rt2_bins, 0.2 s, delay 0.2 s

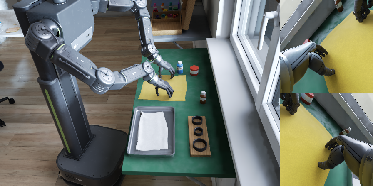R 488 126 12, 2 0 -100, 96 27 2, 52, tips 12 7 104, 18 71 105, 3 72 105, -11 72 102, -23 74 92. L 453 293 14, 2 1 -100, -99 -13 -2, 53, tips 12 -7 105, 18 -72 105, 3 -72 105, -11 -72 102, -24 -74 92. Base. Camera 835 -961 901, -33 73 -61, 93 35 -9

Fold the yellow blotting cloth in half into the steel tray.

0 128 128 129 128 128 128 99 128 130 128 128 126 128 128 126 128 128 126 128 128 126 128 128 128 127 128 128 128 98 129 126 128 128 130 128 128 130 128 128 130 128 128 130 128 128 128 128
